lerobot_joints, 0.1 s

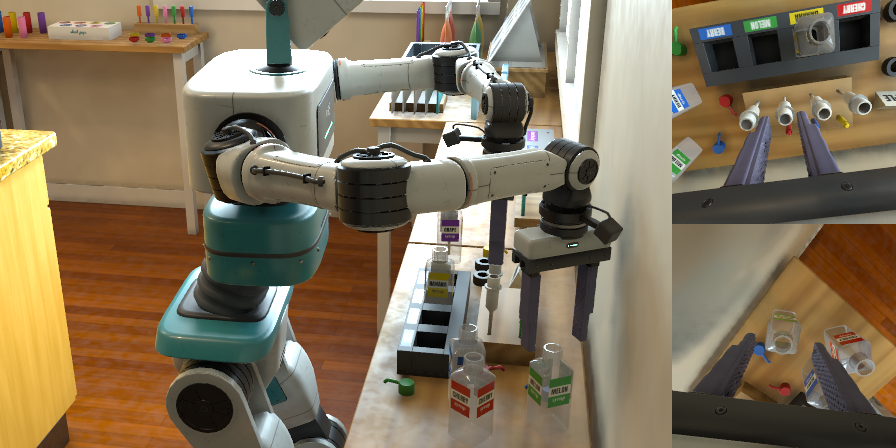R joints 104 48 -105 89 -81 86 -77, 509 -286 157, 0 0 -100, -90 -44 0, 73. L joints 95 7 -88 85 95 -93 74, 435 -32 171, 0 0 -100, 8 100 0, 34. Torso joints 362. Base. Camera 350 -1473 815, -12 92 -38, 99 12 -2
{"right_j1.pos": 104.1, "right_j2.pos": 48.3, "right_j3.pos": -105.1, "right_j4.pos": 89.3, "right_j5.pos": -80.6, "right_j6.pos": 85.8, "right_j7.pos": -76.6, "right_grip.pos": 57, "left_j1.pos": 95.2, "left_j2.pos": 6.7, "left_j3.pos": -88.5, "left_j4.pos": 85.3, "left_j5.pos": 95.2, "left_j6.pos": -92.8, "left_j7.pos": 74.1, "left_grip.pos": 26, "t1.pos": 362.0, "forward.pos": 0.0, "left.pos": 0.0, "turn_left.pos": 0.0}

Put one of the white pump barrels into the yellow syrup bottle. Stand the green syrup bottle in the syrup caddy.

{"right_j1.pos": 103.2, "right_j2.pos": 48.2, "right_j3.pos": -105.3, "right_j4.pos": 89.2, "right_j5.pos": -81.1, "right_j6.pos": 84.9, "right_j7.pos": -76.4, "right_grip.pos": 57, "left_j1.pos": 94.5, "left_j2.pos": 7.0, "left_j3.pos": -88.9, "left_j4.pos": 85.7, "left_j5.pos": 94.6, "left_j6.pos": -92.2, "left_j7.pos": 74.2, "left_grip.pos": 26, "t1.pos": 361.9, "forward.pos": 0.0, "left.pos": 0.0, "turn_left.pos": 0.0}
